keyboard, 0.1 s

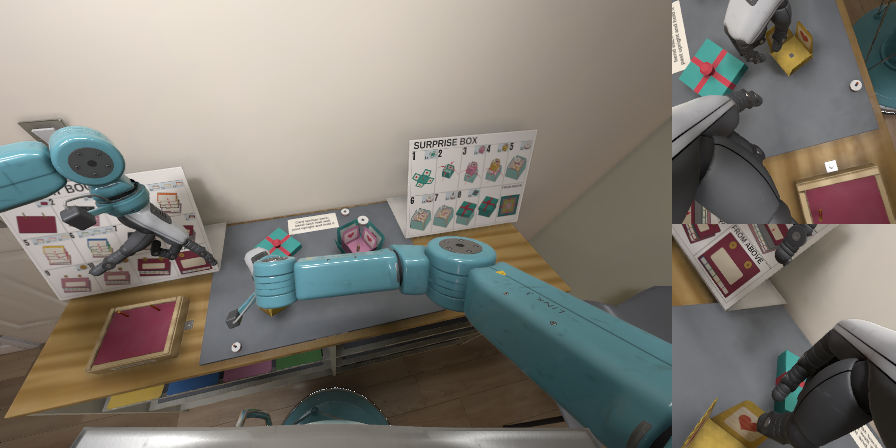R -173 510 250, -6 99 8, -55 -10 83, 6, tips 15 31 125, 15 62 125, 6 44 75. L -349 391 208, -44 76 -47, -66 -63 -40, 96, tips 17 31 114, 27 -143 97, 5 -40 64. Base. Head 0 50. Camera 594, 0 77 64, 100 0 0

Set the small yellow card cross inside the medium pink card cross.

R> f6 L> x1
